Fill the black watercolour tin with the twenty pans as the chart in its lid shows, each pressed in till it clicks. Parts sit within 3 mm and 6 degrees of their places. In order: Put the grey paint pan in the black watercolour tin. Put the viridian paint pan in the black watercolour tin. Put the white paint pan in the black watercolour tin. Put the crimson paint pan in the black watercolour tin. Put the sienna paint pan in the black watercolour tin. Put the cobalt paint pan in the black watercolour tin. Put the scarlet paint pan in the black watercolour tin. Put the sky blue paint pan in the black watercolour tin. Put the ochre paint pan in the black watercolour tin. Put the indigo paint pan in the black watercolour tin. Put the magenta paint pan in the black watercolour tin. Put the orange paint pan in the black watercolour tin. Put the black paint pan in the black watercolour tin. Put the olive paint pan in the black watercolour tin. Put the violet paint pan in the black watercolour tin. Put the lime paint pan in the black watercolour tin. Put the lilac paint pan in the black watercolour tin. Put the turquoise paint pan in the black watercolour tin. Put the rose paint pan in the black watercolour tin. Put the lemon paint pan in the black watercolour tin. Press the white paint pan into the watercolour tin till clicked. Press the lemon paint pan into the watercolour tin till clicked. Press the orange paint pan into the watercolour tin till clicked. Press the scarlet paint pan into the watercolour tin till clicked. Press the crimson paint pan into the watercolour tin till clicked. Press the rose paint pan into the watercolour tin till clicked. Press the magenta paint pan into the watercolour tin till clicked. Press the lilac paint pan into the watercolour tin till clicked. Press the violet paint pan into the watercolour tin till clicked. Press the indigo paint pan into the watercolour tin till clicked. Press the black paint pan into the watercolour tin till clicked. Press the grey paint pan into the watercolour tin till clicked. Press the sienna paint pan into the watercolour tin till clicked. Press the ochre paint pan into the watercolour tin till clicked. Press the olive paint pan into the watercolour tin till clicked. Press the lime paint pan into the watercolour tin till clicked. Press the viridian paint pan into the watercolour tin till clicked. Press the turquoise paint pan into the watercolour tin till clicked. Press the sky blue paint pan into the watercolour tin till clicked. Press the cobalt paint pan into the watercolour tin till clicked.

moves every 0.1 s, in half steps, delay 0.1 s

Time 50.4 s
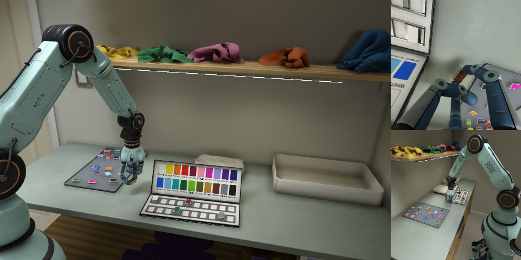C521 R443651496499600501408499539034t500528602i521512647m480510647e412520454

R579500433498478499500
R582500439501480498500
R585500441501480498500
R590500446498480499500
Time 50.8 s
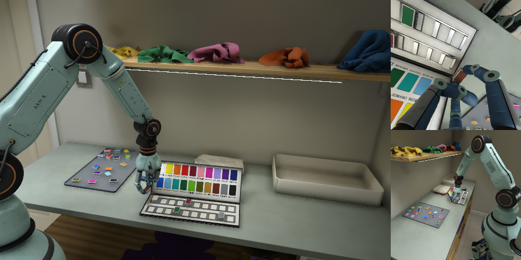C521 R461651481500600502403499524034t500528602i521512647m480510647e421519447

R590500453498484499500
R593500460500490500500
R596500463
R597502464
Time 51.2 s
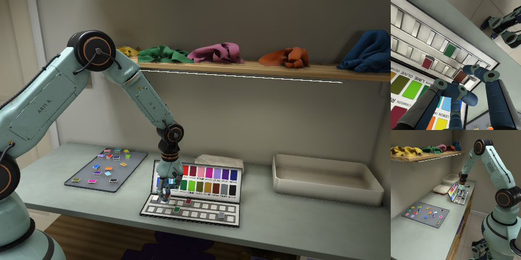C521 R481651471499600501401499513034t500528602i521512647m480510647e431523441

R598502467
R599500470
R598500472
R593504471
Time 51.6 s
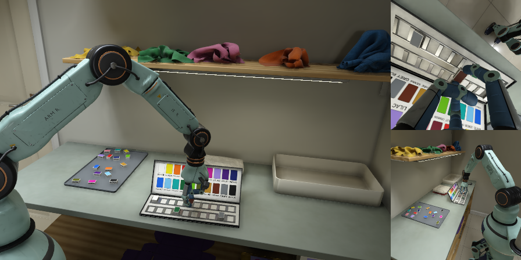C521 R503651464499600501401499514034t500528602i521512647m480510647e443530437

R582510474
R558516481
R531518490
R514512496
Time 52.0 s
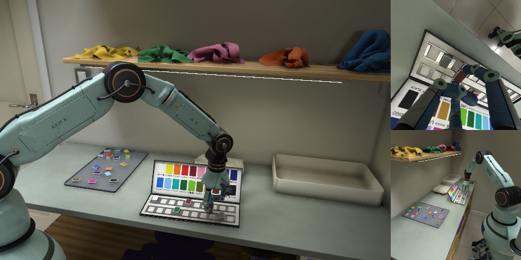C521 R519654459499600501401499514034t500528602i521512647m480510647e452540434

hold
hold
hold
R498512499499498497500
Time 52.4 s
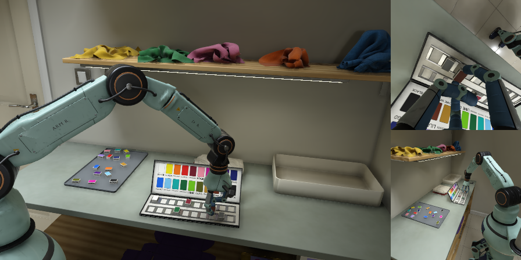C521 R520655459500600501401499514034t500528602i521512647m480510647e453542434

R498524499499496497500
R500522500
R502516501
R500508500
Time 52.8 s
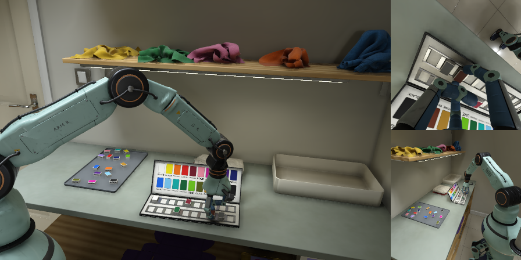C521 R520659459501600501401501512034t500528602i521512647m480510647e454544434

hold
hold
hold
Ri508505500m487507500
Ri513507500m488507499
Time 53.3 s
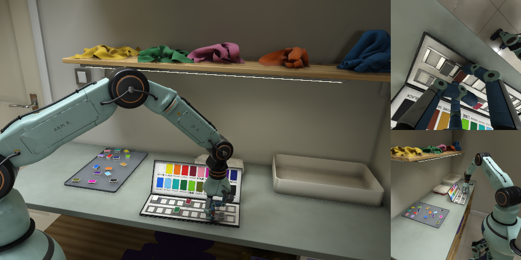C521 R520659459501600501401501512034t500528602i521512647m480510647e454544434

Ri514508499m489506498
Ri506503500m494504500
Ri498499500m500501501
Ri493496500m503499501
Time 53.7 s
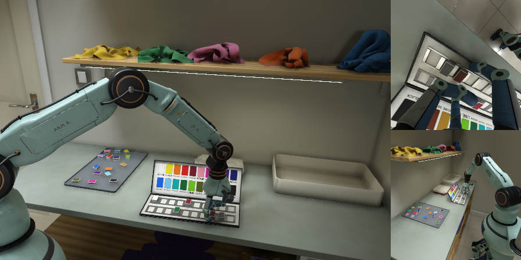C521 R520659459501600501401501512052t500528602i532518647m468517646e454544434

Ri490494500
Ri496498500
Ri501500500
Ri503502500
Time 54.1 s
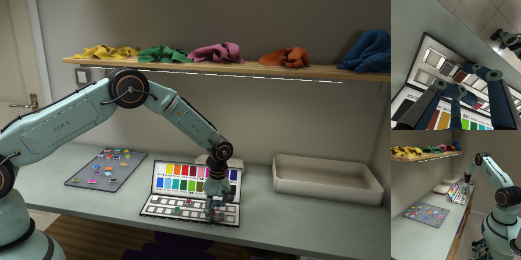C521 R520659459501600501401501512044t500528602i524514647m471516646e454544434

hold
hold
R495482501
R484464504
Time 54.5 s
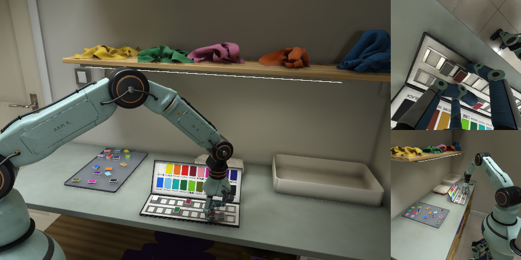C521 R519659459501600501401501512046t500528602i527516647m472516646e454544434

R451460516
R420468525
R406480530
R400492532
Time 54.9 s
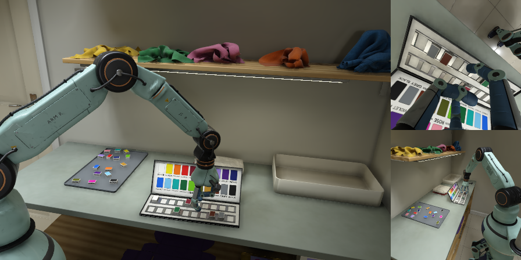C521 R507651463501600501401501512046t500528602i527516647m472516646e447534436

R397498533
R397500533499502502500
R401500535
R402500537
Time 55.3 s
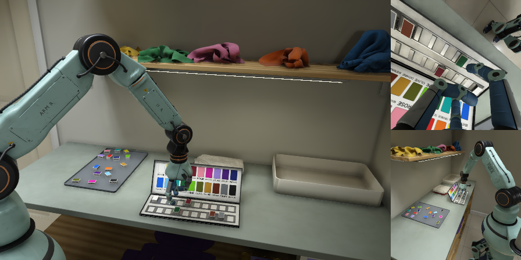C521 R484651470501600500401501513046t500528602i527516647m472516646e435525440

R401500542
R404500546
R406500549
R409500553501502503500
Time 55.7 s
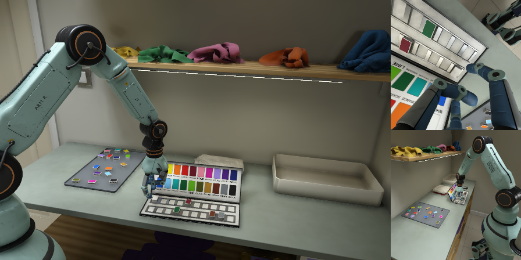C521 R463651479501600500401501513046t500528602i527516647m472516646e424519445

R410500559
R414500563
R418500568500500500500
R422500570
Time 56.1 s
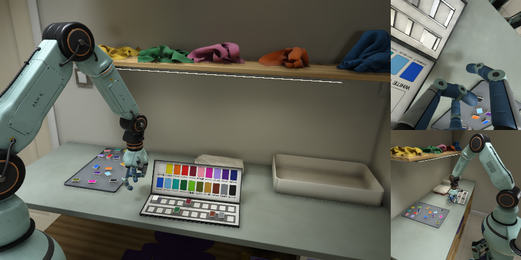C521 R443651493501600500401501514046t500528602i527516647m472516646e414518451

R423500573
R424500574501502503500
R423500576
R424500574
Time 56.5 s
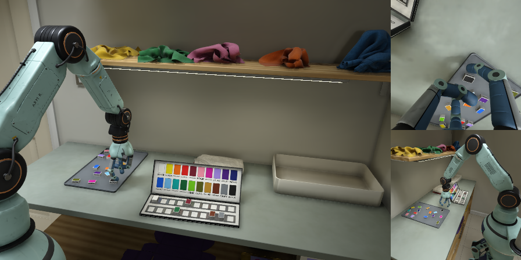C521 R426651509500600500401500515046t500528602i527516647m472516646e405520458

R424500574500500500500
R423500576
R424502574
R427502573502502501500
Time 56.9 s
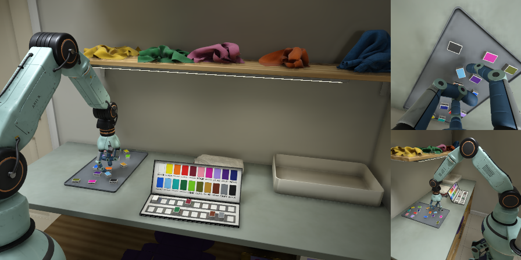C521 R407651527501600499401501515046t500528602i527516647m472516646e394527467

R428504571
R435506564
R455510545
R473514526
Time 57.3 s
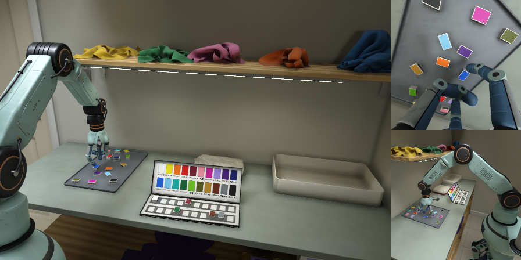C521 R394652540501600500401501516046t500528602i527516647m472516646e389533473

R488510512
hold
hold
R501500498
R501502498
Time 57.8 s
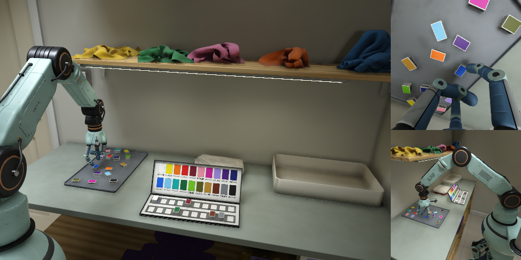C521 R391653542500600500401500516046t500528602i527516647m472516646e387536475

R501514498
R499526497
R498528499
R500524500
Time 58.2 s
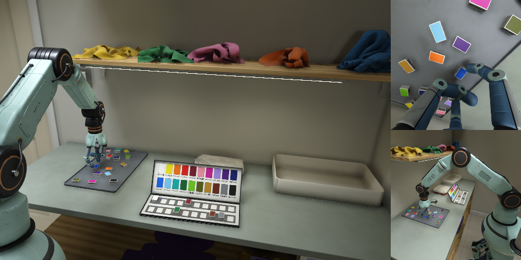C521 R391657542500600500401500516046t500528602i527516647m472516646e387538477

R500516500
hold
hold
hold
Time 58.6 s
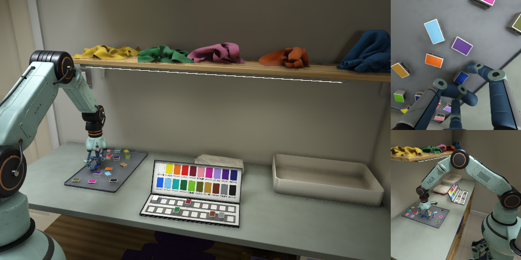C521 R391660542500600500401500516046t500528602i527516647m472516646e387539477

Ri493496500m509496501
Rm509496500
hold
hold
Ri495498499m504498500
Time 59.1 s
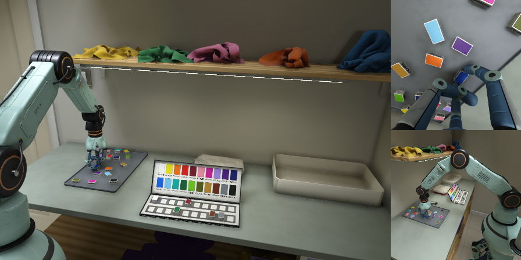C521 R391660542500600500401500516037t500528602i522513647m478513647e387539477

Ri493497498m505497499
Ri492496497m507496499
Ri491496497m508496498
Ri490498496m510498497
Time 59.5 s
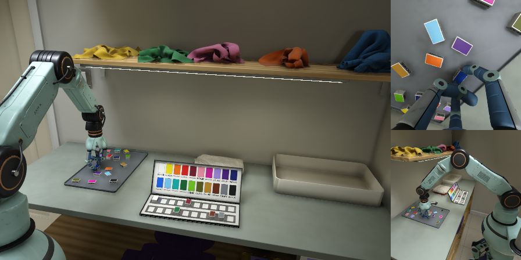C521 R391660542500600500401500516035t500528602i521511647m479511647e387539477

Ri489500496m511499496
hold
hold
R504482498
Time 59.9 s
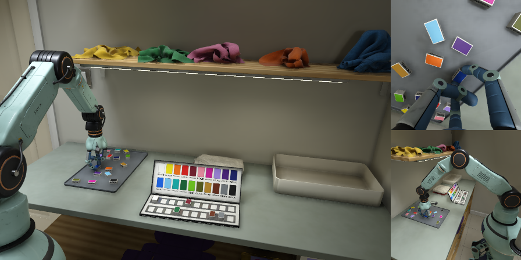C521 R391660542500600500401500516033t500528602i520510646m479510647e387539477

R511464490
R532462465
R554468444
R567478433
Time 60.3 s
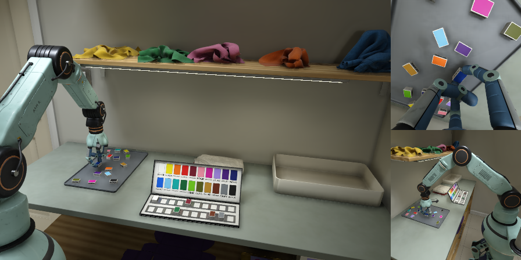C521 R395654538500600500401500516034t500528602i520511646m479510647e389534474

R570490428
R571498426
R572500424
R573500427
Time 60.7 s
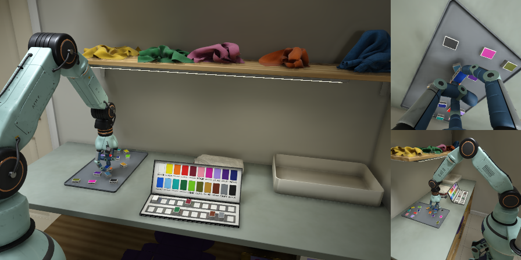C521 R410651523500600501401500516033t500528602i520511646m479510647e396525465

R574500425
R572500424
R571500426498498499500
R573500427
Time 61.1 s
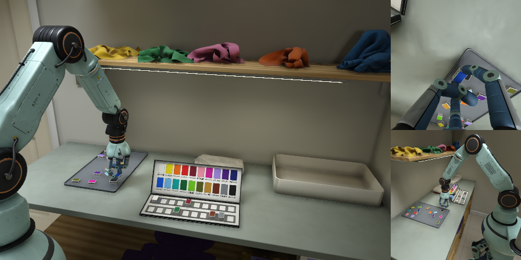C521 R426651506500600501401500516034t500528602i520511646m479510647e404520458

R571500426
R571498426
R571500426
R571502426500500500500
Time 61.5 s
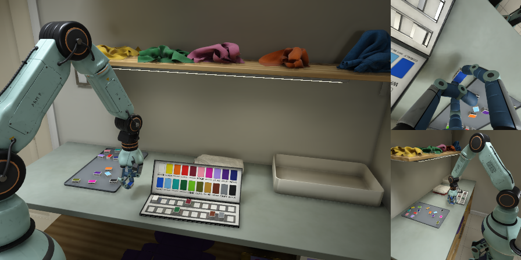C521 R442651490500600500401500515033t500528602i520511646m479510647e412517450

R572502429
R568504431
R560510438
R541516457
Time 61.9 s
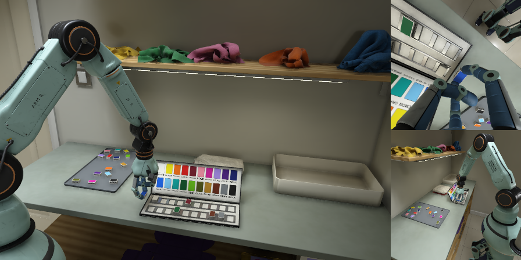C521 R458652474500600501401500514034t500528602i520511646m479510647e421517443

R522518478
R507512492
R501506498
hold
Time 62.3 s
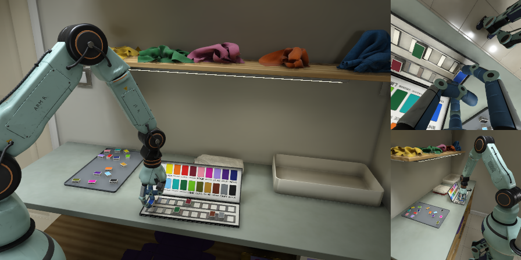C521 R464655467500600500401500515034t500528602i520511646m479510647e426519442

hold
R499510502500496500500
R499520502501492498500
R501522503
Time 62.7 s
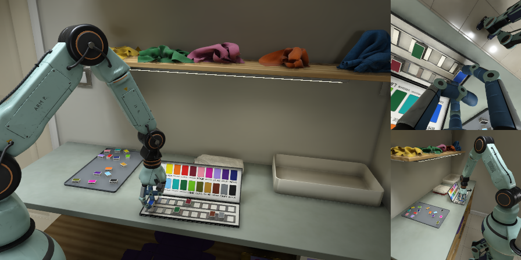C521 R464656467500600500401500513034t500528602i520511646m479510647e426520442

R499516502
R500508500
R500502500i499501500m501502499
Ri498502500m502504499
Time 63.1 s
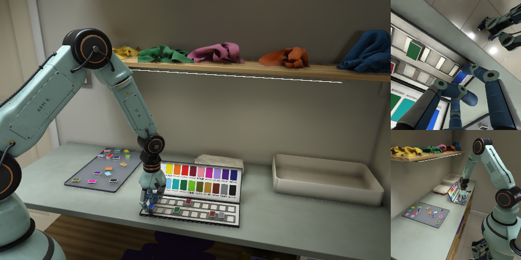C521 R464660468501600501401501511034t500528602i521511647m479510647e428522444

Rm503505499
Ri506506500m495507499
Ri512509500m489508499
Ri512508499m486507499
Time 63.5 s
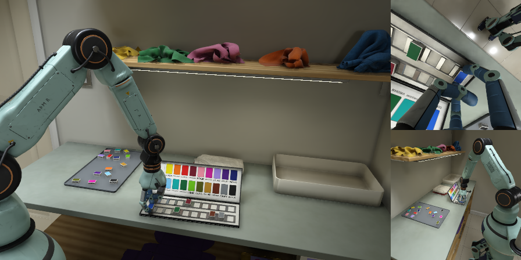C521 R464660468501600501401501511037t500528602i522512647m478513646e428522444

Ri507503499m492502500
Ri499499500m500498501
Ri495495501m506495501
Ri492493501m510492501
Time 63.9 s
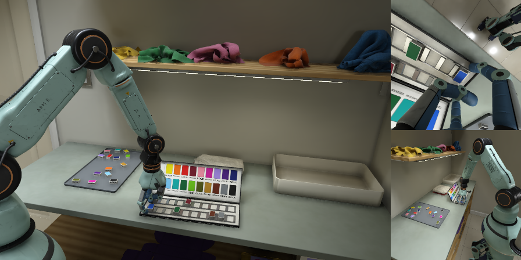C521 R464660468501600501401501511052t500528602i531519646m468519646e428522444

Ri496496500m505497500
Ri499500500m501500500
Ri502502500m498503500
Ri502503500m497502500
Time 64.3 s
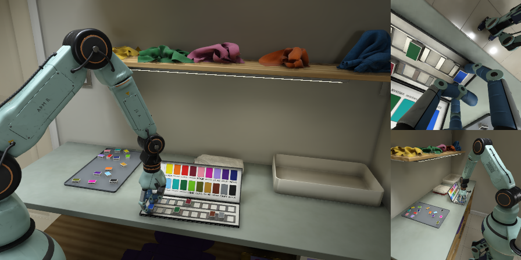C521 R464660468501600501401501511041t500528602i526513647m475513647e428522444

hold
Rm499501500
R500496500
R497482505
R492466514
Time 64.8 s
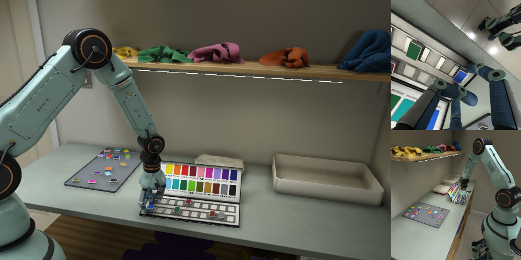C521 R464659468501600501401501511045t500528602i527516647m472516647e428521444

R474462540
R455466569499502502500
R446480584
R445492590
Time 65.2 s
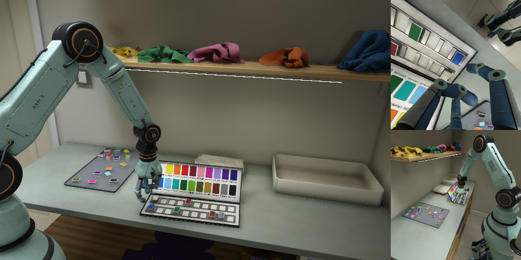C521 R459652476501600500401501512045t500528602i527516647m472516647e421518445

R443500589502502501500
R443500589
R442500591502502501500
R442500591500502500500
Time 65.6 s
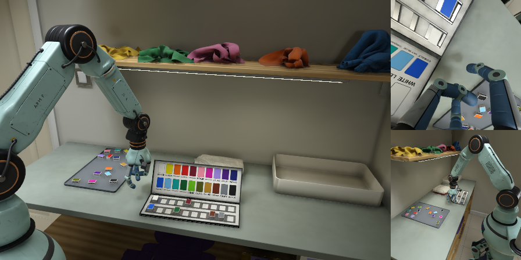C521 R446651496500600500401500513045t500528602i527516647m472516647e414520453

R443502589
R443502589501502503500
R442500591
R442500591502502501500
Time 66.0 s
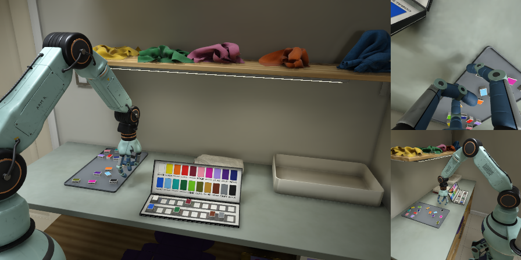C521 R433651516500600500401500514045t500528602i527516647m472516647e407526462

R443500589
R443500589500502500500
R443502589500502500500
R442502591502502501500
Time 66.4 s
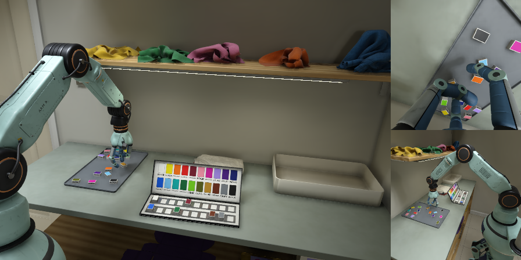C521 R420651536500600500401500516045t500528602i527516647m472516647e401534471

R443500589502502501500
R444500588
R445504586502502501500
R452506578
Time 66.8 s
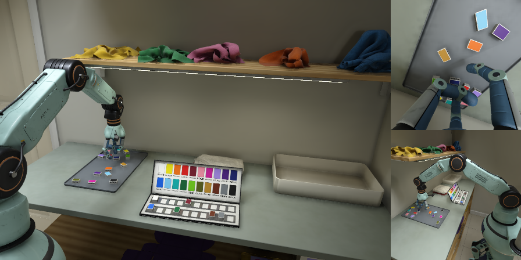C521 R407651556500600499401500517045t500528602i527516647m472516647e395548481

R465512556
R482514531
R492508514
hold
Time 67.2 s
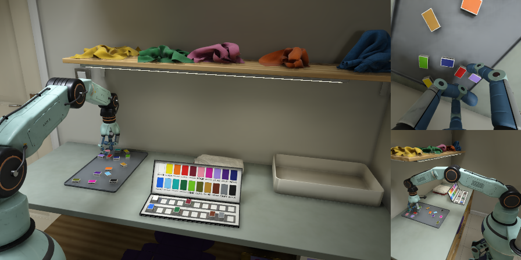C521 R399653569499600500402499518045t500528602i527516647m472516647e391563487

hold
R502500501
hold
R500502500
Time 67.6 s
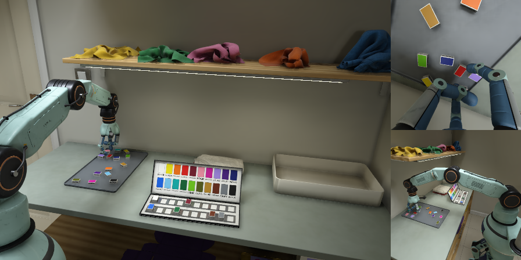C521 R399653569499600500402499518045t500528602i527516647m472516647e391564487

R499514502
R499526502499502497500
R499530502
R500524500
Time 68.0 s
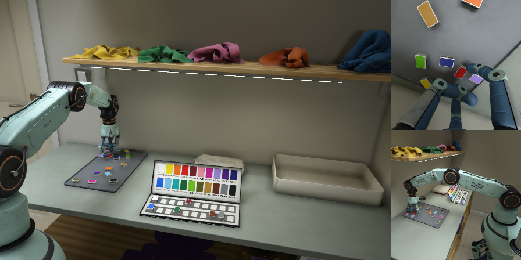C521 R399656570500600500402500519045t500528602i527516647m472516647e390566488

R500514500
hold
hold
hold
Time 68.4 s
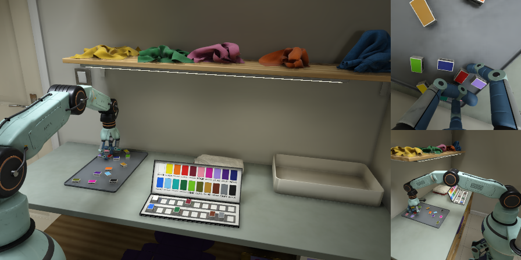C521 R399660570500600500402500519045t500528602i527516647m472516647e390569488

Ri492495500m508495500
hold
Rm507496500
hold
Ri496498499m504499499
